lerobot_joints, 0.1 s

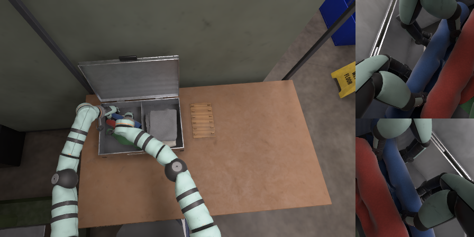R joints 96 6 -67 40 74 -82 83, 667 77 869, -7 1 -100, 100 -4 -7, 17, tips 18 27 104, 18 60 105, 3 55 105. L joints 82 33 -43 41 102 -78 -12, 711 162 869, -4 5 -100, -64 76 6, 11, tips 16 -28 105, 18 -56 106, 4 -48 104. Torso joints 185. Base. Camera 296 -136 1891, 34 -3 -94, -9 -100 0
{"right_j1.pos": 96.3, "right_j2.pos": 6.3, "right_j3.pos": -67.1, "right_j4.pos": 39.9, "right_j5.pos": 74.0, "right_j6.pos": -81.9, "right_j7.pos": 83.3, "right_grip.pos": 22, "right_thumb_x.pos": 17.9, "right_thumb_y.pos": 27.4, "right_thumb_z.pos": 103.5, "right_index_x.pos": 17.7, "right_index_y.pos": 59.8, "right_index_z.pos": 105.1, "right_middle_x.pos": 2.8, "right_middle_y.pos": 55.1, "right_middle_z.pos": 105.1, "left_j1.pos": 81.6, "left_j2.pos": 32.9, "left_j3.pos": -42.9, "left_j4.pos": 41.3, "left_j5.pos": 101.9, "left_j6.pos": -78.2, "left_j7.pos": -12.0, "left_grip.pos": 14, "left_thumb_x.pos": 15.8, "left_thumb_y.pos": -28.0, "left_thumb_z.pos": 104.6, "left_index_x.pos": 17.9, "left_index_y.pos": -55.6, "left_index_z.pos": 106.1, "left_middle_x.pos": 3.5, "left_middle_y.pos": -48.3, "left_middle_z.pos": 104.5, "t1.pos": 185.0, "forward.pos": 0.0, "left.pos": 0.0, "turn_left.pos": 0.0}

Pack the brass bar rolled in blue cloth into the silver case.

{"right_j1.pos": 96.2, "right_j2.pos": 6.5, "right_j3.pos": -67.0, "right_j4.pos": 40.3, "right_j5.pos": 74.2, "right_j6.pos": -82.1, "right_j7.pos": 83.3, "right_grip.pos": 4, "right_thumb_x.pos": 16.0, "right_thumb_y.pos": 52.7, "right_thumb_z.pos": 92.2, "right_index_x.pos": 17.5, "right_index_y.pos": 42.3, "right_index_z.pos": 99.5, "right_middle_x.pos": 3.6, "right_middle_y.pos": 43.6, "right_middle_z.pos": 100.5, "left_j1.pos": 81.6, "left_j2.pos": 33.0, "left_j3.pos": -42.8, "left_j4.pos": 41.3, "left_j5.pos": 102.1, "left_j6.pos": -78.4, "left_j7.pos": -12.2, "left_grip.pos": 0, "left_thumb_x.pos": 12.8, "left_thumb_y.pos": -33.0, "left_thumb_z.pos": 102.6, "left_index_x.pos": 17.9, "left_index_y.pos": -48.6, "left_index_z.pos": 104.1, "left_middle_x.pos": 3.7, "left_middle_y.pos": -46.5, "left_middle_z.pos": 103.6, "t1.pos": 185.1, "forward.pos": 0.0, "left.pos": 0.0, "turn_left.pos": 0.0}
